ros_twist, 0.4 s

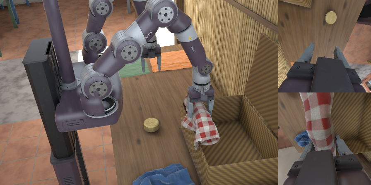R 455 -146 272, 0 0 -100, 100 -3 0, 71. L 321 219 311, -1 0 -100, -100 3 1, 69. Base. Camera 120 -1064 1011, 8 83 -54, 99 -15 -8

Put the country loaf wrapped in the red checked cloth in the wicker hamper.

right_twist: {linear: {x: 0.083, y: -0.050, z: -0.028}, angular: {x: 0.00, y: 0.00, z: 0.00}}
right_gripper: {position: 0.068}
left_twist: {linear: {x: 0.000, y: 0.000, z: 0.000}, angular: {x: 0.00, y: 0.00, z: 0.00}}
left_gripper: {position: 0.069}
cmd_vel: {linear: {x: 0.000, y: 0.000}, angular: {z: 0.000}}
